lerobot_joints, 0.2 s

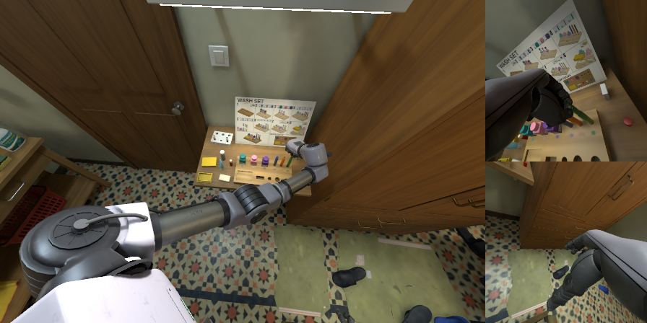R joints -41 21 129 5 -50 17, 270 -330 83, 0 0 -100, 100 0 0, 96, tips 15 -12 123, 26 105 124, 5 106 125, -16 106 122, -40 102 103. L joints 50 -17 31 -51 -71 81, 700 177 173, 5 5 -100, -56 -83 -7, 2, tips 14 -38 123, 21 -59 126, 5 -50 124, -12 -43 56, -28 -40 51. Torso joints 539. Base. Head 45 60. Camera 207 47 856, 35 36 -87, 71 -70 0
{"right_j1.pos": -41.2, "right_j2.pos": 20.9, "right_j3.pos": 128.7, "right_j4.pos": 5.5, "right_j5.pos": -49.8, "right_j6.pos": 17.0, "right_grip.pos": 100, "right_thumb_x.pos": 15.0, "right_thumb_y.pos": -12.1, "right_thumb_z.pos": 123.1, "right_index_x.pos": 25.9, "right_index_y.pos": 105.5, "right_index_z.pos": 124.4, "right_middle_x.pos": 5.0, "right_middle_y.pos": 106.4, "right_middle_z.pos": 125.3, "right_ring_x.pos": -16.1, "right_ring_y.pos": 106.2, "right_ring_z.pos": 121.7, "right_little_x.pos": -39.7, "right_little_y.pos": 102.0, "right_little_z.pos": 103.2, "left_j1.pos": 49.7, "left_j2.pos": -16.6, "left_j3.pos": 31.2, "left_j4.pos": -51.3, "left_j5.pos": -70.5, "left_j6.pos": 80.6, "left_grip.pos": 2, "left_thumb_x.pos": 13.8, "left_thumb_y.pos": -37.7, "left_thumb_z.pos": 123.3, "left_index_x.pos": 21.5, "left_index_y.pos": -59.0, "left_index_z.pos": 125.6, "left_middle_x.pos": 5.0, "left_middle_y.pos": -49.8, "left_middle_z.pos": 124.3, "left_ring_x.pos": -11.8, "left_ring_y.pos": -42.7, "left_ring_z.pos": 55.6, "left_little_x.pos": -27.8, "left_little_y.pos": -40.2, "left_little_z.pos": 50.8, "t1.pos": 539.0, "forward.pos": 0.0, "left.pos": 0.0, "turn_left.pos": 0.0, "pan.pos": 45.3, "tilt.pos": 59.9}

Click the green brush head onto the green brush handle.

{"right_j1.pos": -41.3, "right_j2.pos": 20.9, "right_j3.pos": 128.7, "right_j4.pos": 5.5, "right_j5.pos": -49.8, "right_j6.pos": 17.0, "right_grip.pos": 100, "right_thumb_x.pos": 15.0, "right_thumb_y.pos": -12.0, "right_thumb_z.pos": 123.1, "right_index_x.pos": 25.9, "right_index_y.pos": 105.4, "right_index_z.pos": 124.4, "right_middle_x.pos": 5.0, "right_middle_y.pos": 106.3, "right_middle_z.pos": 125.3, "right_ring_x.pos": -16.1, "right_ring_y.pos": 106.2, "right_ring_z.pos": 121.8, "right_little_x.pos": -39.7, "right_little_y.pos": 102.0, "right_little_z.pos": 103.2, "left_j1.pos": 49.9, "left_j2.pos": -16.6, "left_j3.pos": 30.5, "left_j4.pos": -51.3, "left_j5.pos": -70.6, "left_j6.pos": 81.1, "left_grip.pos": 0, "left_thumb_x.pos": 14.4, "left_thumb_y.pos": -38.6, "left_thumb_z.pos": 122.9, "left_index_x.pos": 21.5, "left_index_y.pos": -58.6, "left_index_z.pos": 125.2, "left_middle_x.pos": 5.0, "left_middle_y.pos": -49.8, "left_middle_z.pos": 124.4, "left_ring_x.pos": -11.6, "left_ring_y.pos": -42.6, "left_ring_z.pos": 55.7, "left_little_x.pos": -27.4, "left_little_y.pos": -39.8, "left_little_z.pos": 51.1, "t1.pos": 539.0, "forward.pos": 0.1, "left.pos": -0.1, "turn_left.pos": 0.0, "pan.pos": 45.3, "tilt.pos": 59.9}
